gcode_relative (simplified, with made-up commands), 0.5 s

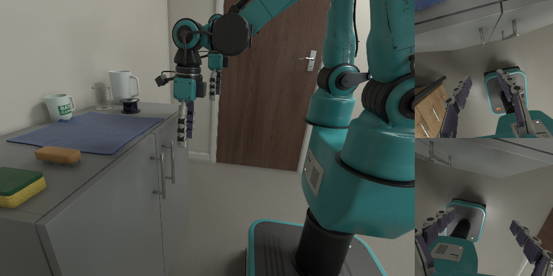R 476 -145 878, 0 0 -100, 0 -100 0, 116. L 510 161 824, 5 0 -100, 0 -100 0, 59. Camera 354 693 1044, 16 -91 -37, -98 -18 3

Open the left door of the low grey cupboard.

T2 G91 G1 X57.2 Y-10.5 Z-67.5 A-0.2 B-2.0 C0.0 S50.4
